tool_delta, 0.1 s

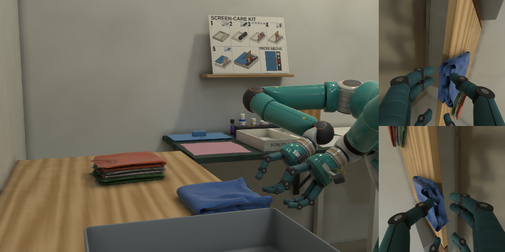R 216 328 1158, -77 55 -33, 55 83 12, 30, tips 0 -24 145, 12 23 147, -12 23 146. L 251 329 1041, -81 56 -18, -52 -83 -21, 30, tips 0 24 146, 12 -23 147, -12 -23 147. Base. Camera 357, 0 14 99, 100 0 0

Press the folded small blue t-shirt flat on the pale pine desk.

R500500500500500500499t500500500i500500500m500500500 L499500500500500500501t500500500i500500500m500500500 B500500500
